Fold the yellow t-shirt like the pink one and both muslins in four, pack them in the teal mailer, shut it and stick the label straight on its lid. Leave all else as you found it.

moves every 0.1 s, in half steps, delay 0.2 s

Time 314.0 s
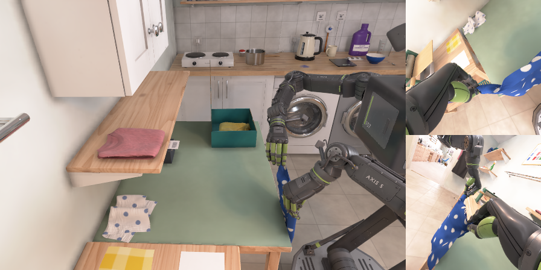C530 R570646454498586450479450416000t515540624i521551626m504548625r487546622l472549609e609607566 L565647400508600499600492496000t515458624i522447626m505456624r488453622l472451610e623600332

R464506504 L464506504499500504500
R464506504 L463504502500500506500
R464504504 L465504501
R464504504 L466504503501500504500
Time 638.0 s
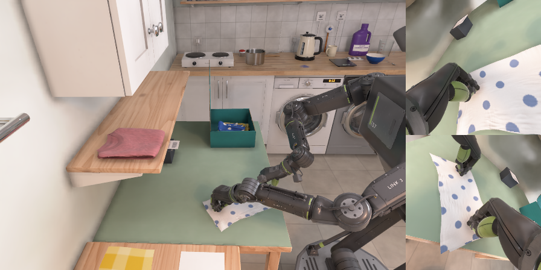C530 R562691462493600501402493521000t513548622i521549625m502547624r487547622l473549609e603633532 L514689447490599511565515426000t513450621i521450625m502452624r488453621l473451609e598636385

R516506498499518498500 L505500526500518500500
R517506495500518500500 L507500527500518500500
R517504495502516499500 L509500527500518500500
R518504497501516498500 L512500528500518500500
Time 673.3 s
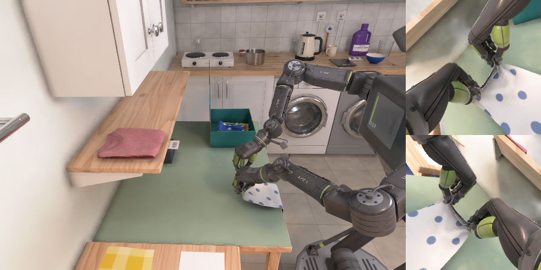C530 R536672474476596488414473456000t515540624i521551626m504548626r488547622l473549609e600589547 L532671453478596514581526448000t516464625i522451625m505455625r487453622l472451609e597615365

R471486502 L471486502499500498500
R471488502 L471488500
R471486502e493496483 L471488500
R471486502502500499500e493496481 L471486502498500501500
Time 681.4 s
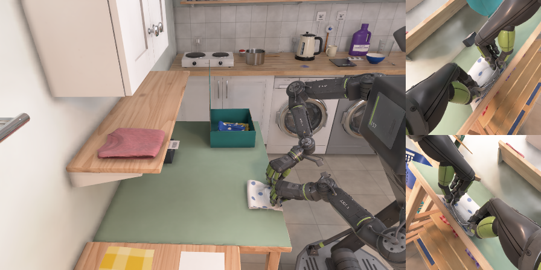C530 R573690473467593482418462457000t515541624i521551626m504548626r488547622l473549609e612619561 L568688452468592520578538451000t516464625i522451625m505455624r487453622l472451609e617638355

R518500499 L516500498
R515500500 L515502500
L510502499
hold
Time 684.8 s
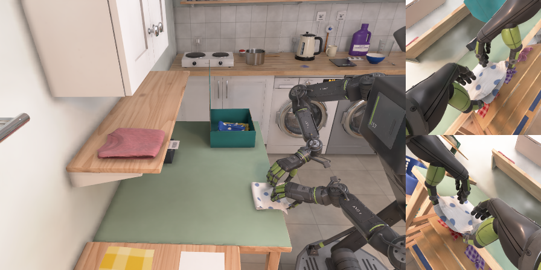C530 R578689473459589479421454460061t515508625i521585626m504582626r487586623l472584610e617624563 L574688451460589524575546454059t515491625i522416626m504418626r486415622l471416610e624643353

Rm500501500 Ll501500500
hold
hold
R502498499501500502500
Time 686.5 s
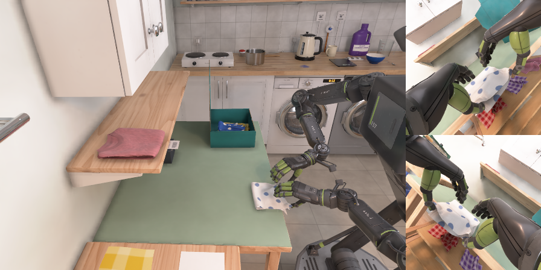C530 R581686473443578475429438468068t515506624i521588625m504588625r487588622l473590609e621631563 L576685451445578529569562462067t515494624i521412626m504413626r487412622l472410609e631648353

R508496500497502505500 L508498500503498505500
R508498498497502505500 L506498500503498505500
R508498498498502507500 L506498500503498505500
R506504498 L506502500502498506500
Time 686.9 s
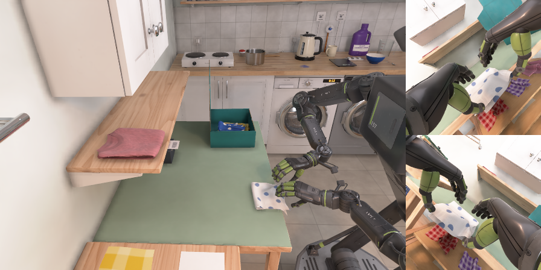C530 R582685473439575474431434470068t515506624i521588625m504588625r487588622l473590609e622633562 L577685452442576531567566465067t515494624i521412626m504413626r487412622l472410609e633650353

R502512499499500504500 L502510501502500506500
R499516498499500504500 L501516502
R501516498499500504500 L501516502502500501500e498504507
R501514498499500502500 L503514503503500503500
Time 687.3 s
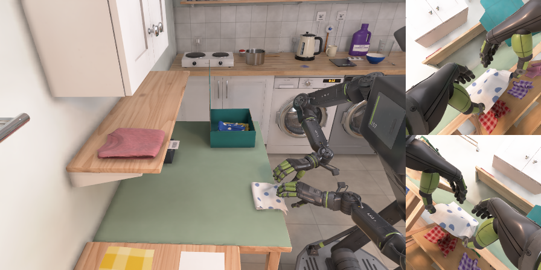C530 R583687472436572474433431472068t515506624i521588625m504588625r487588622l473590609e623635561 L578686452439573531565569467067t515494624i521412626m504413626r487412622l472410609e635651354

R501514498499500502500 L501516504501500504500
R499516498499500504500 L503518503501500504500
R501516498 L501516502
R502510499499500502500
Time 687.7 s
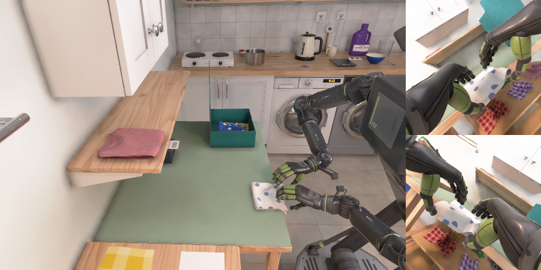C530 R582690472434571473435429473068t515506624i521588625m504588625r487588622l473590609e624638560 L578690452437571532563571468067t515494624i521412626m504413626r487412622l472410609e635653355

L502502501
hold
L502498499
Rt500496500i500503500m500503500r500504500l500504499 Lt500503500i500496500m500496500r500497500l500497499
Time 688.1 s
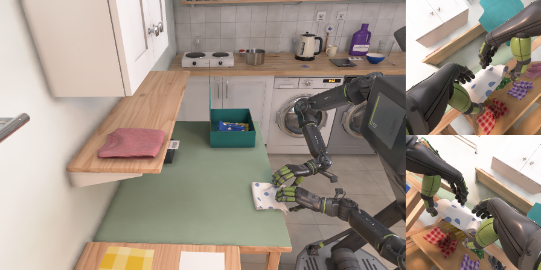C530 R582693472433569472436428473068t515506624i521588625m504588625r487588622l473590609e624640558 L577692453436570533562571468067t515494624i521412626m504413626r487412622l472410609e636654356

Ri500504500m500504500 L500500500501500502500t500510500i500489500m500489500r500489500l500491496
R499500498i500503500 L501504502t500510500
R499502498 L501506502501500502500
Rr500501500 L501506502l500499500
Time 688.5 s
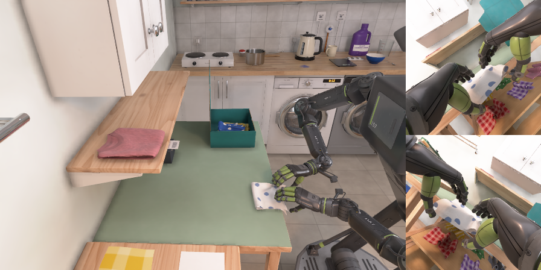C530 R582693472433569472436428473074t515503624i521591625m504591625r487591622l473592608e624640558 L577692453436569533562572468081t515501624i521404626m504405626r487404622l472404607e636654357

R502500499499500498500 L499506502501500502500l501501501
R500502500 L499506502l501500500
R499502498 L501506502501502502500l500499500
R499500498 L501504502
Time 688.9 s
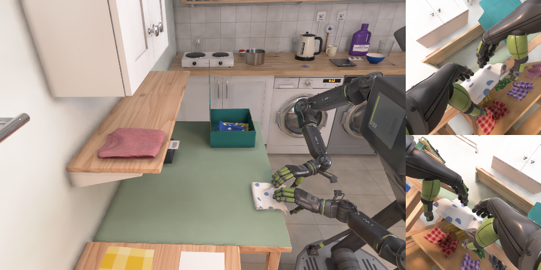C530 R582693471434570472436428473075t515502624i521592625m504592625r487592622l473592608e624640558 L577694453435569533561573469088t515505624i521402626m504402626r487401622l472402606e636655358

R494500500 L494502502501500502500
R485500500e488494495 L486500502
R483498498 L480498501
R483496498 L480498501
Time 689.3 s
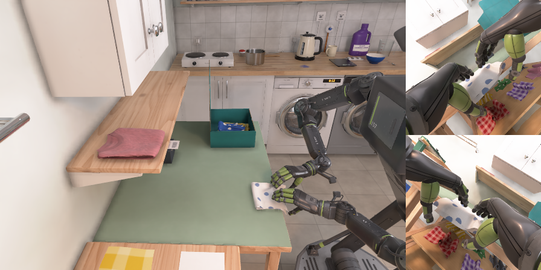C530 R581694471434570472436428473075t515502624i521592625m504592625r487592622l473592608e624640558 L576695454435568533560573468088t515505624i521402626m504402626r487401622l472401605e636655358

R483498498 L482498503
R483498498 L482498503
R481498499 L482498503
R481498499 L482498503
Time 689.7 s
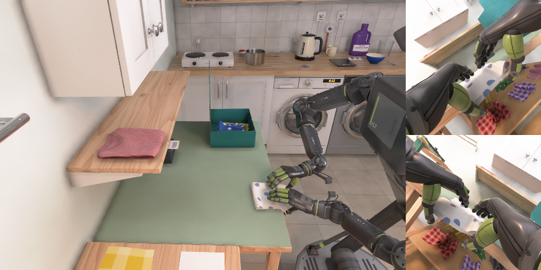C530 R576694471434570472436428473075t515502624i521592625m504592625r487592622l473592608e622639557 L571695454435568533560573469088t515505624i521402626m504402626r487401622l472401605e634656360

R489498497 L488498501
R498498499 Le492496502
L502498499
hold
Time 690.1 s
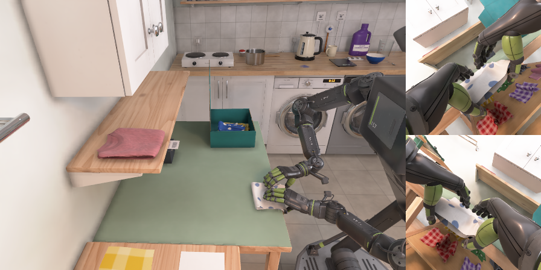C530 R573694470434570472436428473075t515502624i521592625m504592625r487592622l473592608e621639556 L568695455435568534560573469088t515505624i521402626m504402626r487401622l472401605e632655361

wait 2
R502496501t500505500i500495500m500495500r500495500l499495501 L502496499t500494500i500504500m500504500r500504500l500501501
R504496501 L504494499
R504494501t500505500i500495500m500495500r500495500l500496500 L505494497t500495500i500504500m500504500r500504500l500503501
R504494501t500504500i500495500m500495500r500495500l500500499 L505494497t500495500i500503500m500504500r500504500l500505502
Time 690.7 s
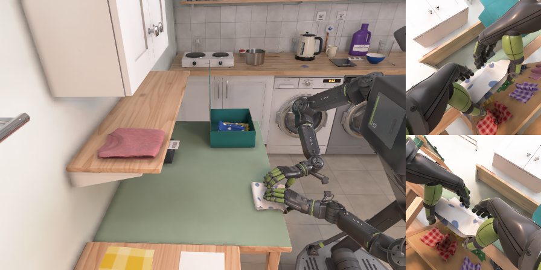C530 R573694471434570472436428473073t515503624i521590625m504591625r487591622l473590609e621638556 L568695455435568533560573469086t515503624i521403626m504403626r487402622l472401605e632655361

R504494501t500504500i500495500m500495500r500495500l499502499 L506494498t500495500i500504500m500504500r500504500l500505502
R504496501t500504500i500495500m500495500r500495500l499503498 L506494498t500495500m500505500r500504500l500506501
R505496503t500504500i500495500m500495500r500495500l499504498 L503494497t500495500i500503500m500505500r500504500l500505501
R507496502t500504500i500495500m500495500r500495500l499504498 L503494497499500498500t500495500i500504500m500505500r500504500l499502500
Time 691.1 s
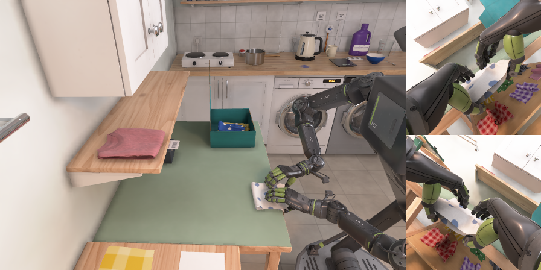C530 R574693471434570472436428473060t515509624i521583625m504584625r487584622l474582611e621638557 L569694454435568533560573469073t515496624i521408626m504408626r487408622l473409609e632655360

R506494500t500504500i500495500m500495500r500495500l499508498 L506494498t500495500m500505500r500504500l499499499
R504494501502500499500t500504500i500495500m500495500r500495500 L506494498t500496500i500504500m500505500r500504500l499497498
R504496501t500504500i500495500m500495500r500495500 L505494497t499495500i500504500m500505500r500505500l499497498
R504496501t500504500i500495500m500495500r500495500 L503494497i500504500m500505500r500505500l499495498
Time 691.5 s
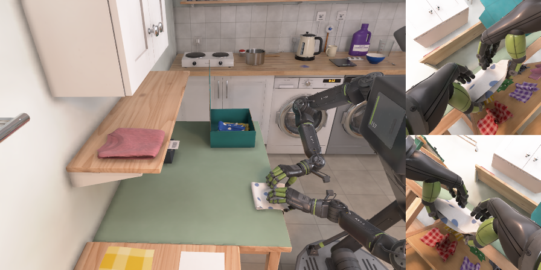C530 R575693471434570472436428473049t515514624i521577625m504577625r487578622l473584611e622638558 L569694454435569533561573468062t516491624i521413626m504415626r487413622l473417611e633654359

R505496503t500504500i500495500m500495500r500495500 L504494499t500496500i500504500m500506500r500505500l499492498
R505494503t500504500i500495500m500495500r500495500 L504492499t500501500i500504500m500506500r500505500
R504494501t500504500i500495500m500494500r500495500e494494502 L506492498i500504500m500506500r500505500
R504494501499500498500t500504500i500495500m500494500r500495500 L506494498i500505500m500506500r500505500
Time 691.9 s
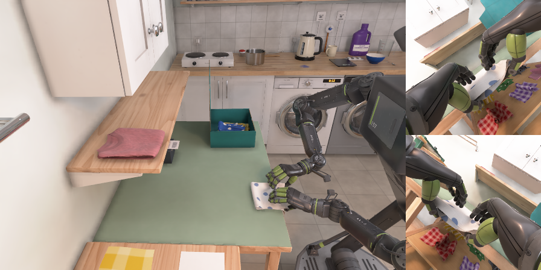C530 R575692472434570473435429473038t515518624i521570625m504571626r487571622l472590609e622638558 L570693453435569533561573468052t515487624i521418626m504421626r487419622l473415610e633654358

R504496501t500504500i500495500m500494500r500495500 L505496497i500505500m500506500r500506500
R504496501t500504500i500495500m500494500r500495500 L505494497i501506500m500506500r500506500
R506494500t500505500i500495500m500494500r500495500 L506494498i501506500m500506500r500506500
Rt500505500i500494500m500494500r500494500 L504494499i500506500m500506500r500506500
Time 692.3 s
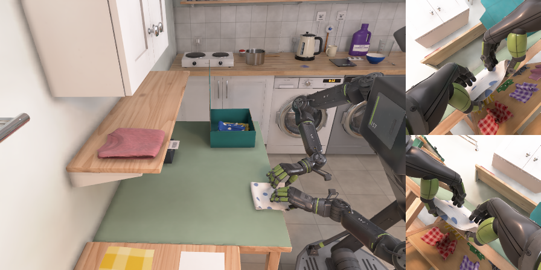C530 R576692472435571473435429473026t515523625i521564625m504563626r487565622l472590609e621637559 L571692453435569533561573468047t515488624i520423626m504429626r487425622l472410609e633654358

R505496503t500505500i500494500m500494500r500494500 L503494497499500498500i500506500m500506500r500506500
R505496503t499505500i500494500m500494500r500494500 L505494497i500506500m500506500r500506500
R504494501t499505500i500494500m500494500r500494500 L506494498i500506500m500506500r500506500
R504494501t500505500i500494500m500494500r500494500 L506494498i500506500m500506500r500506500
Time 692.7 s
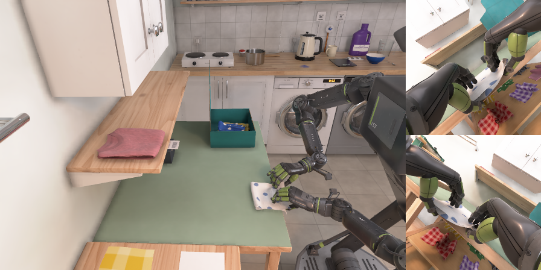C530 R577691472435571473435429473013t516529625i521557626m504556626r487558622l472590609e622636559 L571691453436569533561572468039t515488624i521431626m504437626r487433622l472410609e633653357

R505494503t500505500i500493499m500494499r500494500 L504494499i500507499m500506499r500506500
R505496503t500506500r500495499 L504494499i500507499m500506499r500506499
Rt500507500 L506494498i500506500m500506500r500506499
Rt501510497i499495498m501496498 L505494497m500505500r500506500
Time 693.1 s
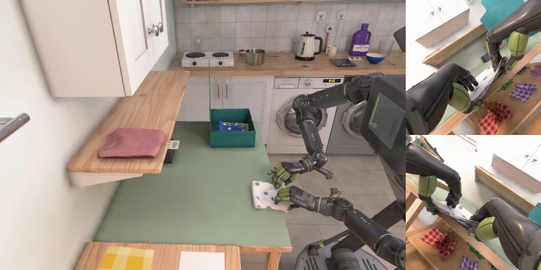C530 R577690473435571473435429473003t515533625i521551626m503550627r487550622l472590609e622636560 L572690452436569533562572468031t515488624i521439626m504445626r487441622l472410609e634653356

Rt502525490i498486494m501492496r500499500 L505494497i500505500m500505500
Rt504538481i497478489m502488493l500499500 L503494497i500506500r500505500
Rt505542478i498476488m502486492 L504496499i500506500r500505500
Rl500498501 Li500506499
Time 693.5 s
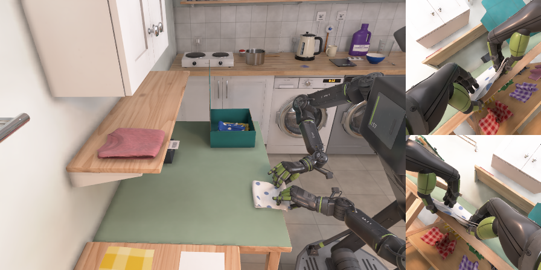C530 R578690473435571473435429473000t515535625i520550626m503549627r488547621l472590609e622636560 L573689452436569533561572468025t515488624i521446626m504452625r487448622l472410609e634652355

Rl500497501 Lt501480498i499507497m501504498
Rt505541478l501498501 Lt500490500i500502499m500501500l501503500
Rl501500500 Lt500491500m500499500l501504500
Lt499495501l500504500
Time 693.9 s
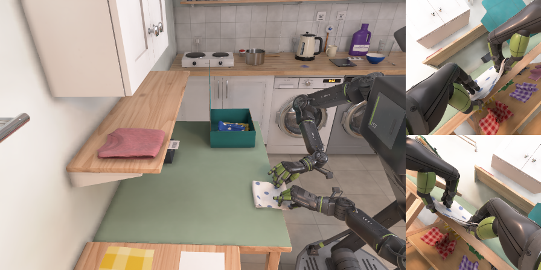C530 R578690473435571473435429473000t515535625i521549625m503549626r488547621l472588610e622636560 L573689452436569533561572468014t515484624i521455624m504454625r487453622l472410609e634652355

Rl500501500 Lt499493500l500505500
Lt500492500l500505500
Lt500492499l500505500
Lt500492499l500505500
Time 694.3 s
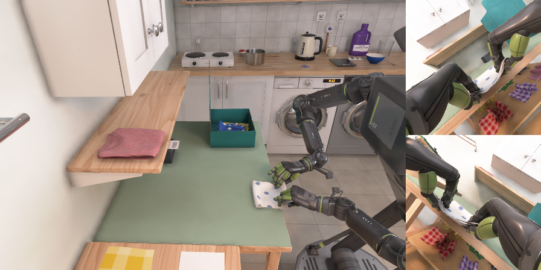C530 R578690473435571473435429473000t515535625i521549625m503550627r488546621l472588610e622636560 L573689452436569533561572468003t515473625i521457623m504453625r487453622l473416609e634652355

Lt500492498i500501500l500508500
Lt502477492i499508496m500505497l500518500
Lt504464485i497516492m501509495l500527500
Lt504460481i496520490m501511494
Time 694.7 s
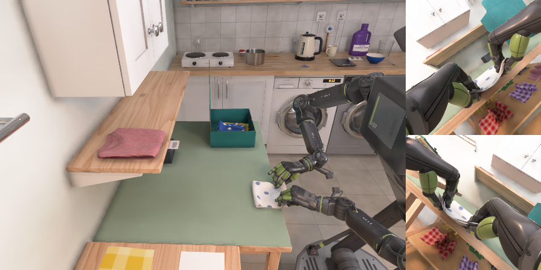C530 R578690473435571473435429473000t515535625i521549625m503550627r488546621l472588610e622636560 L573689452436569533561572468002t515470625i521454624m504452625r487453622l473424609e634652355

R502498499 L502498499
R498488499501498498500 L496488499499500496500t504460480m500511494
R492478500503498495500 L491478498497502495500e481482493
R490472501504498493500 L489474499496502493500t505460480
